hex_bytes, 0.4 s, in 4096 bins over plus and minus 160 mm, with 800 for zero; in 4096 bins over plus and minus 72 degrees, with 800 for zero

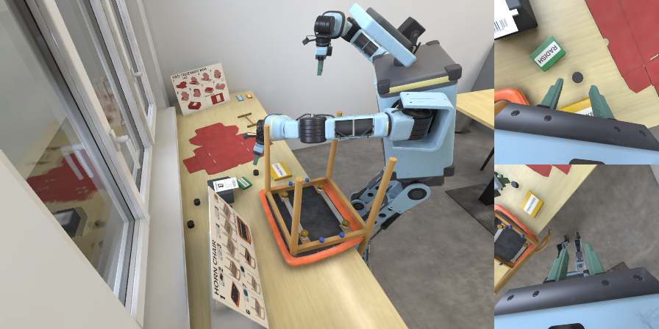R 330 476 1309, 0 100 0, 30 0 95, 32. L -2 837 1092, -25 97 7, 29 1 96, 50. Base. Camera 945, -4 62 78, 100 6 0

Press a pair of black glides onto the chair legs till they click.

800800800800800800B647E37FF9458058108048C4800800800
